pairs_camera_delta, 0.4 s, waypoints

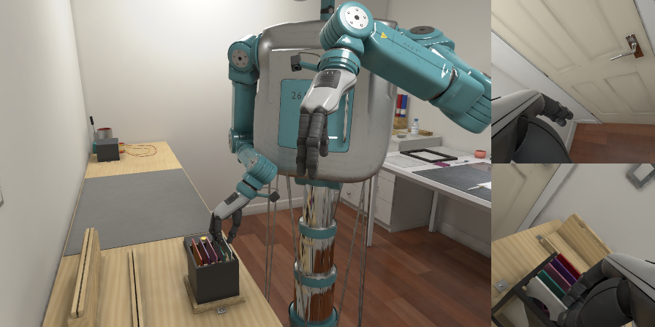R -54 215 983, -5 96 28, -92 7 -39, 5, tips 15 39 125, 21 59 126, 4 58 126. L 110 -8 547, 1 96 28, 42 -26 87, 96, tips 15 12 123, 21 -106 124, 4 -106 125. Base. Camera 635, -1 -96 -28

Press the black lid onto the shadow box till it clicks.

R: position x=+0 y=-16 z=-5 grip=+9 thumb thumb_x=+0 thumb_y=-6 thumb_z=+0 index index_x=+0 index_y=+2 index_z=-1 middle middle_x=+0 middle_y=+4 middle_z=-1 | L: position x=+0 y=+0 z=+0 | base forward=+0 left=+0 turn_left=+0.0
